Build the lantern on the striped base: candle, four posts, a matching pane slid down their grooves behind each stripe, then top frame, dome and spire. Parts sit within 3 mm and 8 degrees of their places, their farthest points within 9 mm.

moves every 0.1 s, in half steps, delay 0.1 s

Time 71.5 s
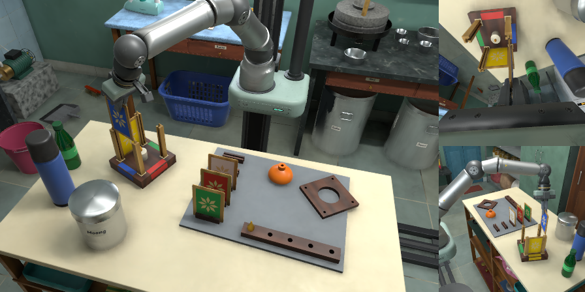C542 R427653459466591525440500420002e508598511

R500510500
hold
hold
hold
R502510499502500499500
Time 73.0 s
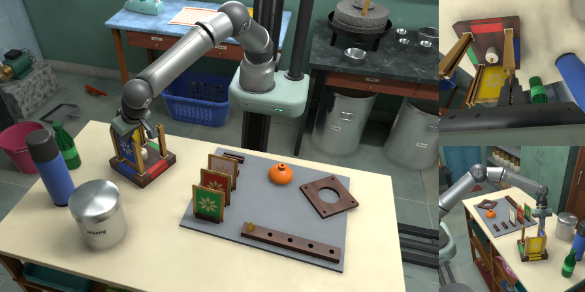C542 R427683459466591526440501420002e508604505

R500522500
R500510500
hold
hold
R500504500500500500518
hold
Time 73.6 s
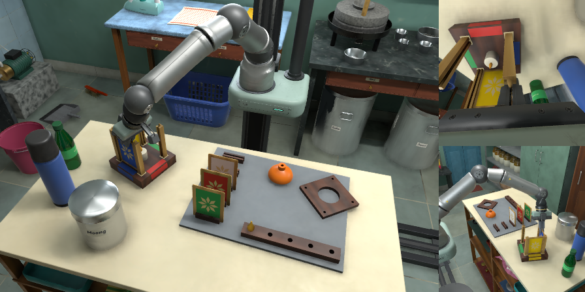C542 R427687459467591526440500420002e508606504

hold
hold
R500490500
R502478499
R506456498500500500511
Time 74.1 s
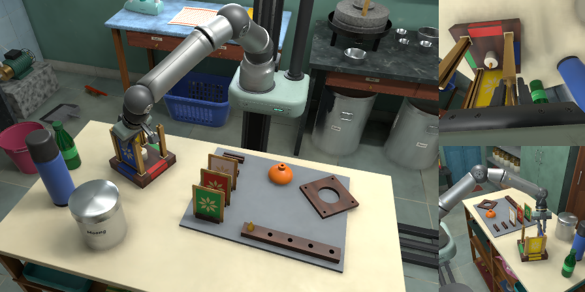C542 R427686459467591526440501420020e508606504

R512430493
R531424485500496500500
R557438476500492500500
R579458467500490500500
R590474462499490503500
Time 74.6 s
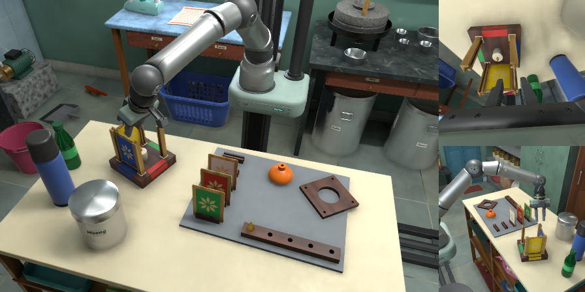C542 R437669455465591524443500418031e513599508

R597488462499488503500
R600496460498486501500
R602502459498486501500
R600506460498488501500
R600510460498488501500
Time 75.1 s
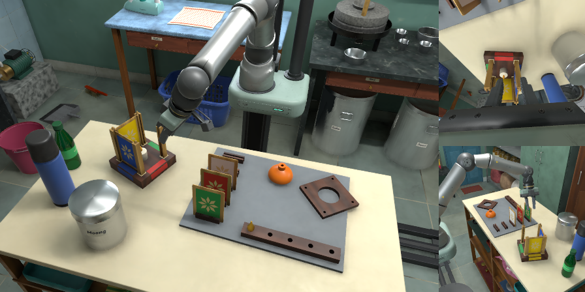C542 R464667444461590518454498411031e529593510

R600514458497488499500e536498498
R598520459499488498500e533502495
R596528460500486500500e537508491
R592538461498488501500
R582546468498490501500
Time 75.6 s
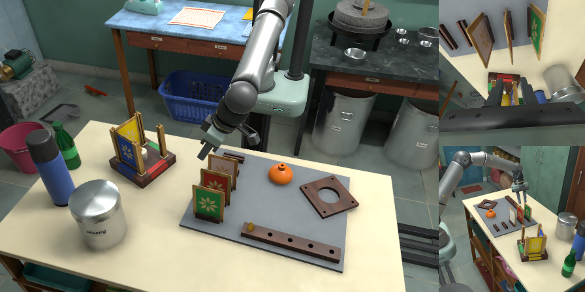C542 R491673433459591512465497406031e540593509

R557546476498492501500
R530538488
R511524495499498498500
hold
R500504500
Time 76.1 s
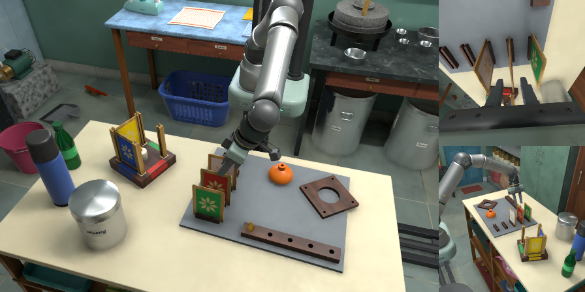C542 R502682428458591509470495405031e546597506

hold
hold
R496510500
R494522500
R492536501
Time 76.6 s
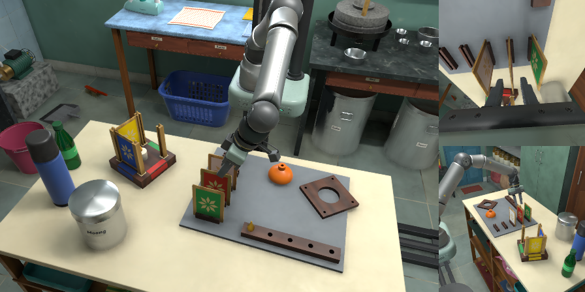C542 R502684428459591509470495405031e546598505

R490542502501500502500
R490536502
R494524500
R498510501
hold
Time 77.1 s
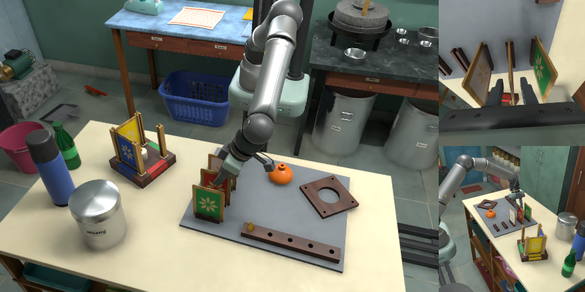C542 R500693429458590509470496405031e545601502

hold
R500500500500500500468
hold
hold
hold
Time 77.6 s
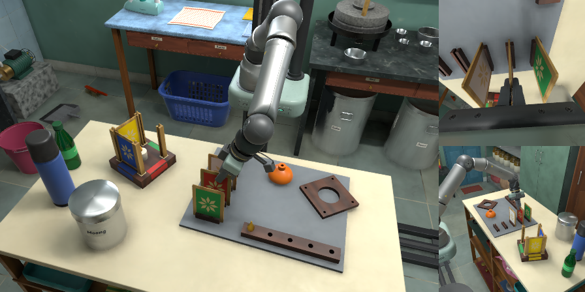C542 R500693429458590509470496405002e545601502

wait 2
R500486500
R499470503
R494454507500496500500
R485446511500490500500
R466436523500478500500
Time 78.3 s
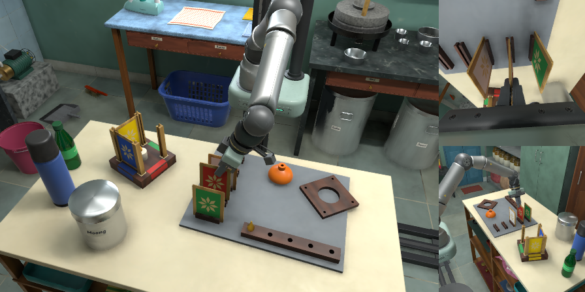C542 R499686430458590508472496404002e545598505

R447430535502468499500
R437428541502462499500
R433430541502458499500
R432432544503458501500
R432434544503458501500
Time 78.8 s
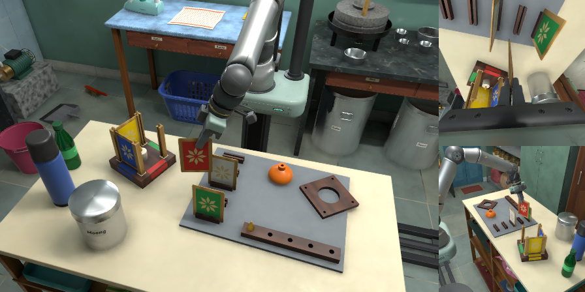C542 R485669438458591496501497400002e537584521

R432436544502456499500
R428438545502454499500
R427442548501452502500
R427446548501452502500
R424454551503450501500
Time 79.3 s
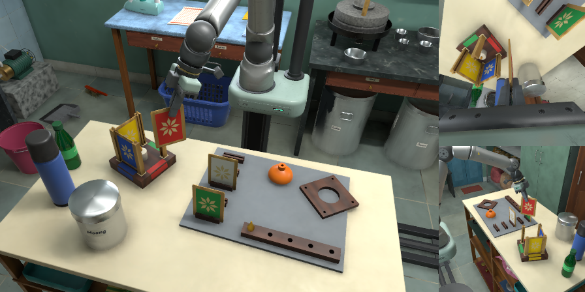C542 R463650452463590478547498412002e528574540

R422468552503448501500
R432492544501454502500
R446512536501464502500
R470524521501478502500
R487526510
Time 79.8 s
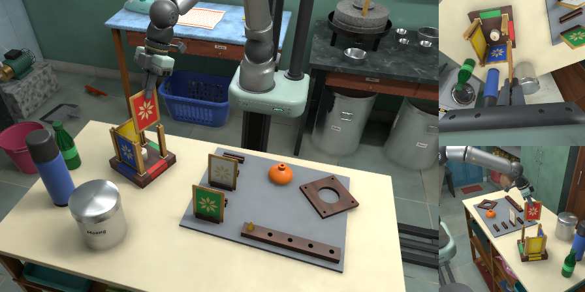C542 R446645464473590467577500436002e520572549

R498518501500498500500
hold
hold
hold
R500508500501498502500
R501516502
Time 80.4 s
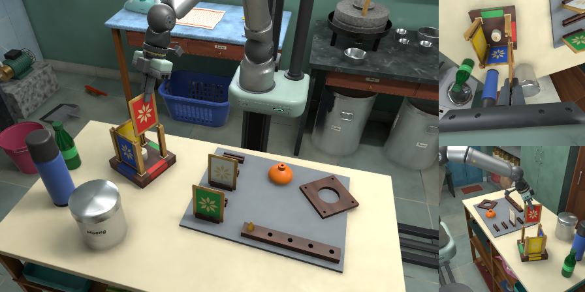C542 R445649465474590466579500439002e519572549

R501518502
R500518500
R500518500
R500516500
hold
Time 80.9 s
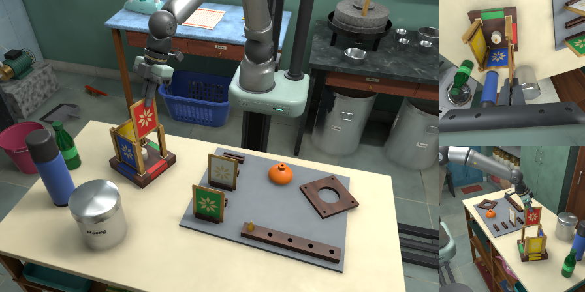C542 R445654465474590466580500440002e518573548

hold
hold
R500510500502500499500
R500524500
R499544498
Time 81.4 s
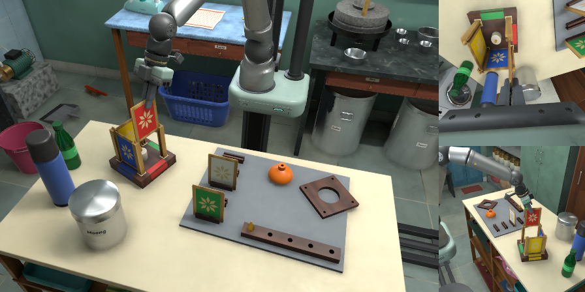C542 R445656465474590466580500440002e518573548

R500558500499500498500
R500566500
R500568500
R502568499
R501568502
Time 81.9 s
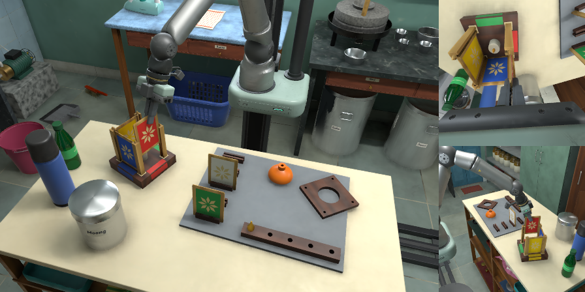C542 R445672465475591466580500440002e514575543

R500558500
R500546500
R502532499
R502522499
hold
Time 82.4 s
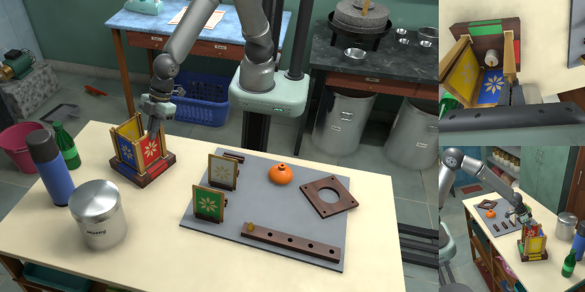C542 R445685465475591466580500440002e510579537

R500504500
R500504500
hold
R500504500500500500518
hold
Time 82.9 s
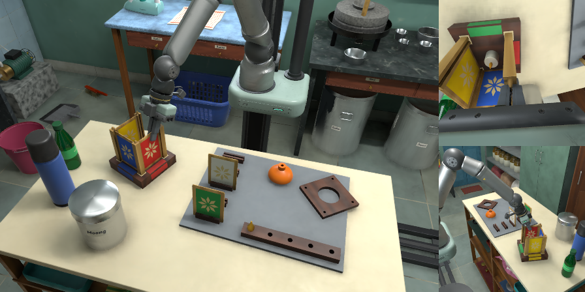C542 R445687465474590466580500440002e509579537

hold
hold
R500496500
R502486499
R503472501500502500511
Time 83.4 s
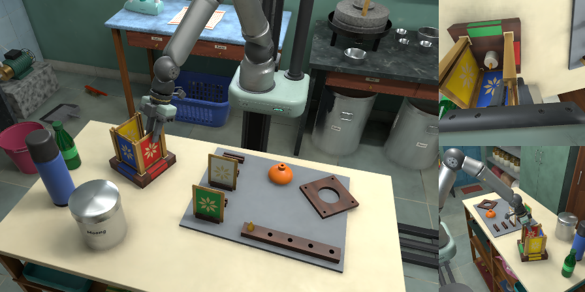C542 R445687465474590466580500440020e509579537

R508450499500504500500
R516436491500508500500
R532440472500520500500
R547454452499532498500
R561472438499540498500
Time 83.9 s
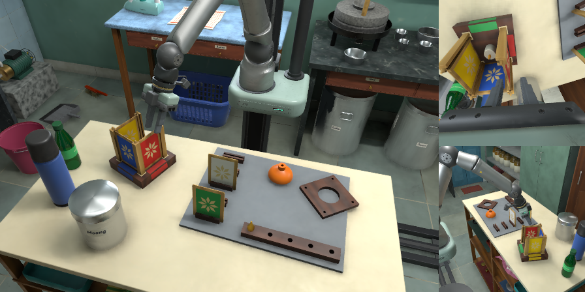C542 R449674462472590468575500433031e517576540

R565484434499546498500
R568494428499548498500
R568498428497548499500
R569502428498548501500
R569504428498548501500
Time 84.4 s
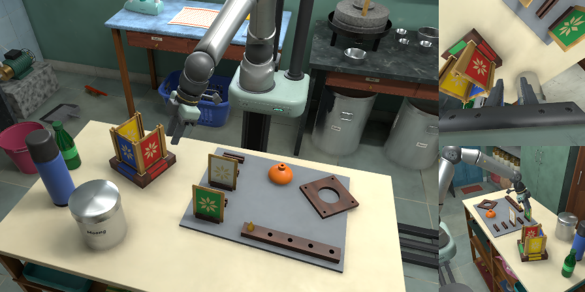C542 R467670444463591481541498409031e532581526

R570508429497548499500
R569512432497548499500
R568518430498546501500
R568526430498544501500
R560536440498540501500
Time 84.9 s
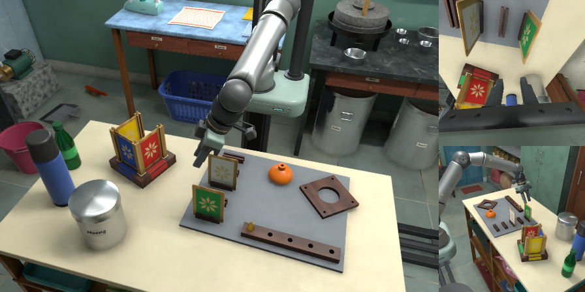C542 R486672424458591499496496400031e545597506

R548544450497534499500
R528540469497522499500
R509530485498510501500
R503516497
hold
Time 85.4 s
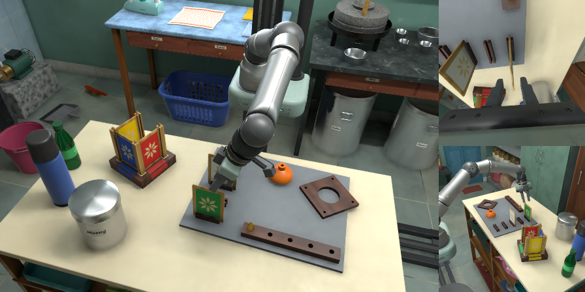C542 R497682413458590508470495405031e547614493

hold
hold
R496510500
R494522500
R491536499
